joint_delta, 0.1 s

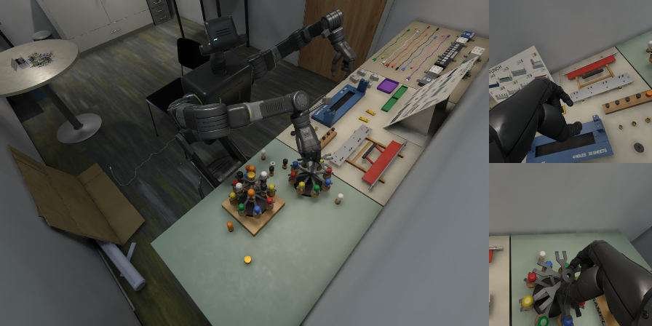R joints 128 11 -108 93 -102 82 -55, 561 3 202, 19 22 -96, 79 -62 2, 10, tips 15 30 124, 16 64 126, 7 45 62, -10 43 56, -22 42 51. L joints 122 89 -75 115 94 -89 39, 399 403 279, 3 -20 -98, -99 -15 0, 19, tips 15 -23 125, 15 -71 126, 6 -43 74, -10 -41 66, -21 -39 60. Torso joints 202. Base. Camera 788 -553 913, -46 40 -80, 71 70 -6

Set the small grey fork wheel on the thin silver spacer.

R483499488512480489521490t500501499i500499499m500500500r500499500l500500500 L500500500500500500500501t500500500i500500500m500500500r500500500l500500500 B500500500
